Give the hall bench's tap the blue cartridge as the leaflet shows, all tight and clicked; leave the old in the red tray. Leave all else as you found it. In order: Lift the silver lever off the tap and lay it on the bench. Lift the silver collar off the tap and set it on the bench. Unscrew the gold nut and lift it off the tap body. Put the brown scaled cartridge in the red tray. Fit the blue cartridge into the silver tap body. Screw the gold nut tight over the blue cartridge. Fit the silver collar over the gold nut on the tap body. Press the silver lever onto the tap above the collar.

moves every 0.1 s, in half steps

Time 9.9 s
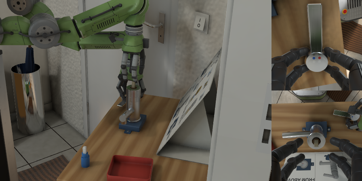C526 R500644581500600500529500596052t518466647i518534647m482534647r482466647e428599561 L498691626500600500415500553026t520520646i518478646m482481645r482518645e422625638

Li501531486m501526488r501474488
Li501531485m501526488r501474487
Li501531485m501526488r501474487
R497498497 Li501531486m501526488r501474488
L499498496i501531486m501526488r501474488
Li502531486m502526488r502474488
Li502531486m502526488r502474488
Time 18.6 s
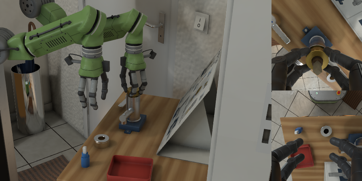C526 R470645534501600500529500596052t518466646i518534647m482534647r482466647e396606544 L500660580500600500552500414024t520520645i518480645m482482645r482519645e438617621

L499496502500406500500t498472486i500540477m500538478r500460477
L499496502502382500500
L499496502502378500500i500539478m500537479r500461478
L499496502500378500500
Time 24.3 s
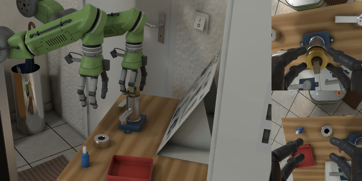C526 R470645534500600500529500596052t518466646i518534647m482534647r482466647e396605544 L501659580500600500545500589039t519527646i518472647m482472647r482528647e437610621

L498498500500622500500
L498498500500620500500
L498498500500622500500
L499500502500622500500
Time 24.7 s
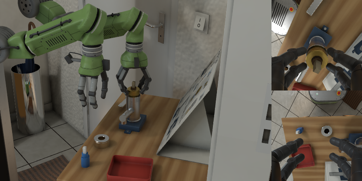C526 R470645534500600500529500596052t518466646i518534647m482534647r482466647e396605544 L501658580500600500599500510039t519527646i518472647m482472647r482528647e437613621

L496500501500622500500
L498498500500620500500
L498498500500596500500
L499498502500548500500
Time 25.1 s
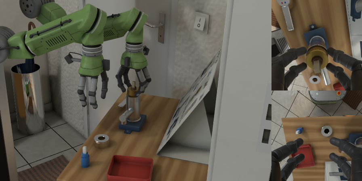C526 R470645534500600500529500596052t518466646i518534647m482534647r482466647e396605544 L501659580500600501580501440039t519527646i518472647m482472647r482528647e438616620

Le504520499
L498498500500500498500
L498500500
Re502498500 L498500500500500500500e504508499
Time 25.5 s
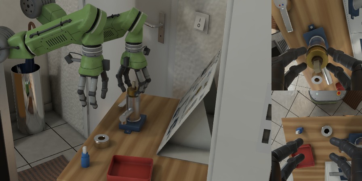C526 R470645534500600500529500596052t518466646i518534647m482534647r482466647e396605544 L501659581500600500579500438039t519527646i518472647m482472647r482528647e438618620

hold
hold
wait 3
L497500503
L497502503
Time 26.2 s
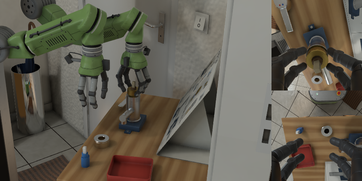C526 R470645534500600500529500596052t518466646i518534647m482534647r482466647e396605544 L501659581500600500579500438039t519527646i518472647m482472647r482528647e438619620

L498500500
hold
hold
Lt500498500i500503500m500503500r500497500
Lt500495500i500505500m500505500r500495500
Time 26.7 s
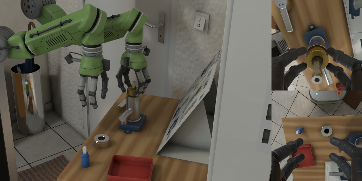C526 R470645534500600500529500596052t518466646i518534647m482534647r482466647e396605544 L501659581500600500579500438039t519527646i518472647m482472647r482528647e438619620

Li500505500m500505500r500495500
Lt500495500i500505500m500505500r500495500
Lt499500500i500505500m500505500r500495500
Lt500501500m500505500r500495500
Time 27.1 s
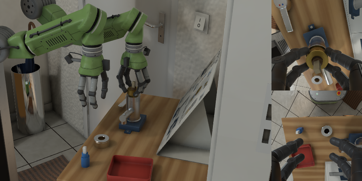C526 R470645534500600500529500596052t518466646i518534647m482534647r482466647e396605544 L501659580500600500579500438029t519523647i518478647m482477647r482523647e438619620

L498500500t500488496i500517494m500516494r500482494
L498500500500492500500t500477491i500530486m500529487r500470486
L498498500500450500500t500474489i500533483m500531484r500466482
L498498500500406500500t500479491i500530485m500527487r500470485
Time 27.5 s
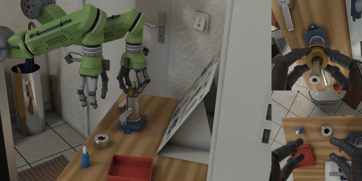C526 R470645534500600500529500596052t518466646i518534647m482534647r482466647e396605544 L501659580500600500587500450023t519520646i518481646m482482645r482520646e438618620

L499496502500382500500i500529486r500471486
L499496502500378500500t499480491i500531485m500528486r500470485
L499496502500378500500t499478490i500532483m500530484r500468483
L499496502500378498500i500533483m500531484r500467483e497484503
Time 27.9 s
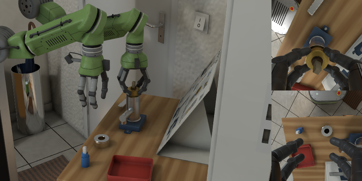C526 R470645534500600500529500596052t518466646i518534647m482534647r482466647e396605544 L501659580499600500597501524022t520519645i518481646m482482645r482519646e437614621

L499496502500378498500i500532483m500530485r500468484
L499496502500378500500t498479490i500531484m500529485r500469484
L497496503500378500500t498480491m500528486r500469485e500482500
L497496503500378500500
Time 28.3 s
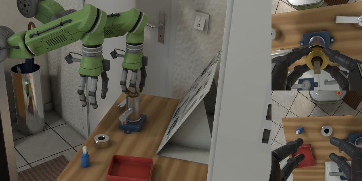C526 R470645534500600500529500596052t518466646i518534647m482534647r482466647e396605544 L501659580500600500543500590022t519519645i518481646m482482645r482519646e437610621

L497496503500378500500
L497496503500378500500
L497496503500378500500e500486500
L497496503500378500500
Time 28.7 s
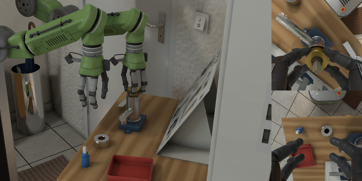C526 R470645534500600500529500596052t518466646i518534647m482534647r482466647e396605544 L501659580500600500447500585022t519519645i518481646m482482645r482519646e436607622

L496496501500378500500
L496496501500378500500
L496496501500378500500
L496496501500378500500
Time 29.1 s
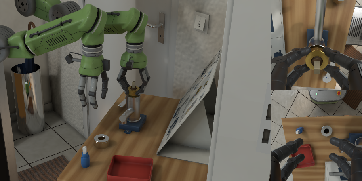C526 R470645534500600500529500596052t518466646i518534647m482534647r482466647e396605544 L501659580500600500401500512022t519519645i518481646m482482645r482519646e436602622

L496496501500378500500
L496496501500378500500e502486500
L496496501500378500500
L496496501500386500500e501494498
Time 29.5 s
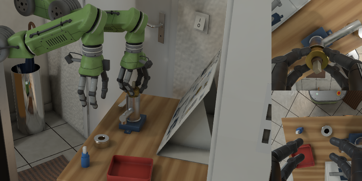C526 R470645534500600500529500596052t518466646i518534647m482534647r482466647e396605544 L501659581500600500428500431022t519519645i518481646m482482645r482519646e435599622

L496496501500426500500
hold
hold
hold
Lt499490496i500516494m500515494r500484494
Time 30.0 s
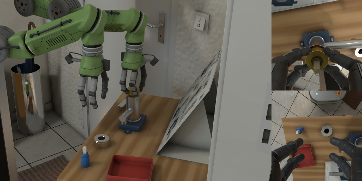C526 R470645534500600500529500596052t518466646i518534647m482534647r482466647e396605544 L501659581500600500454500411022t519519645i518481646m482482645r482519646e435599622

Lt500501500i500501500m500501500r500499500
Li500499500m500499500r500501500
Lt500501500i500499500m500499500r500501500
Lt500501500i500499500m500499500r500501500
L498498500500508500500t500502500i500499500m500498500r500502500
L498498500500550500500t499506500i500494500m500494500r500506500
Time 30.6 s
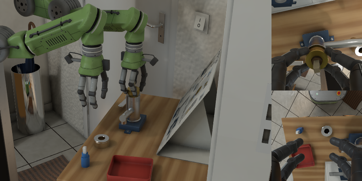C526 R470645534500600500529500596052t518466646i518534647m482534647r482466647e396605544 L501659581500600500452500412029t520522646i518478646m482478646r482522647e435599622

L498498500500594500500t499507500i500493500m500492500r500507500
L498500500500616500500m500492500r500505500
L498500500500622500500t500501501i500498500m500497501r500502500
L498498500500622500500
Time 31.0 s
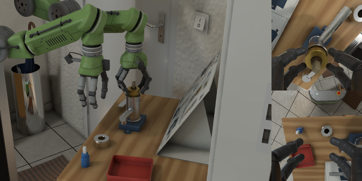C526 R470645534500600500529500596052t518466646i518534647m482534647r482466647e396605544 L501659580500600500402500481041t519529646i518471647m482470647r482528647e436601622

L499498502500622500500
L499500502500622500500m500501500
L498500500500622500500
L498498500500622500500
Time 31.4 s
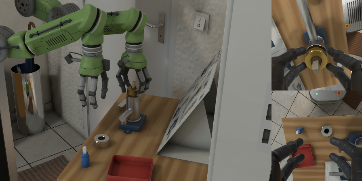C526 R470645534500600500529500596052t518466646i518534647m482534647r482466647e396605544 L501659580500600500424500565040t519528647i518471647m482471647r482528647e436605622

L498498500500622500500
L498500500500622500500
L498500500500622500500
L498498500500622500500
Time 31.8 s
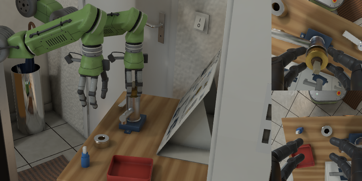C526 R470645534500600500529500596052t518466646i518534647m482534647r482466647e396605544 L501659580500600500502500600040t519528647i518472647m482471647r482528647e436608622

L499498502500620500500
L498498500500622500500
L498498500500622500500
L498498500500622500500
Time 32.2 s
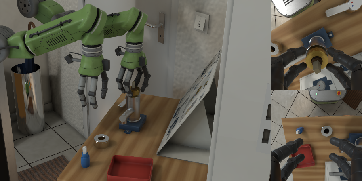C526 R470645534500600500529500596052t518466646i518534647m482534647r482466647e396605544 L501659580500600500579500561040t519528647i518472647m482471647r482528647e437612621

L498500500500622500500
L498500500500622500500
L498500500500622500500
L499498502500622500500
